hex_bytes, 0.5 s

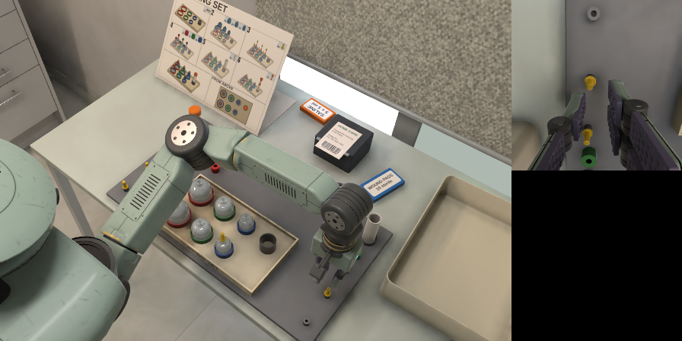R 157 950 498, -1 100 0, -81 -1 58, 22. Base. Camera 1044, 0 77 64, 100 0 0

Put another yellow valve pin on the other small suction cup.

7F37AB86D800800800D19800800800
